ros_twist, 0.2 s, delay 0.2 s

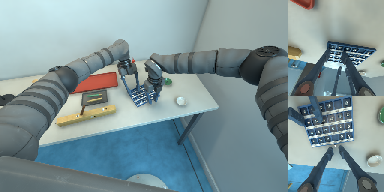R 536 38 35, 1 1 -100, 65 -76 0, 20. L 588 158 29, -36 -30 -88, 65 -76 0, 40. Camera 94 13 620, 62 11 -78, 17 -99 0

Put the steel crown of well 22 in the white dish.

right_twist: {linear: {x: -0.005, y: 0.004, z: -0.056}, angular: {x: 0.00, y: 0.00, z: 0.00}}
right_gripper: {position: 0.020}
left_twist: {linear: {x: -0.001, y: 0.005, z: 0.040}, angular: {x: 0.00, y: 0.00, z: 0.00}}
left_gripper: {position: 0.040}
